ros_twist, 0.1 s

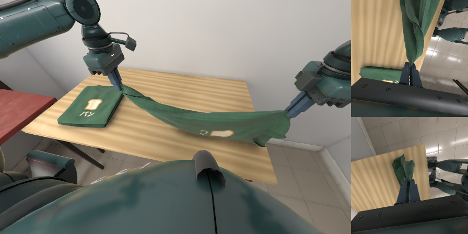R 401 -266 279, 0 0 -100, -100 -1 0, 6. L 407 288 279, -1 -2 -100, -100 -2 1, 4. Base. Head 12 50. Camera 104 17 528, 63 13 -77, 21 -98 0

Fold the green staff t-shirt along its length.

right_twist: {linear: {x: 0.000, y: 0.000, z: 0.000}, angular: {x: 0.00, y: 0.00, z: 0.00}}
right_gripper: {position: 0.007}
left_twist: {linear: {x: 0.000, y: 0.000, z: 0.000}, angular: {x: 0.00, y: 0.00, z: 0.00}}
left_gripper: {position: 0.006}
cmd_vel: {linear: {x: -0.031, y: 0.058}, angular: {z: 0.00}}
head: {pan: 0.00, tilt: 0.00}
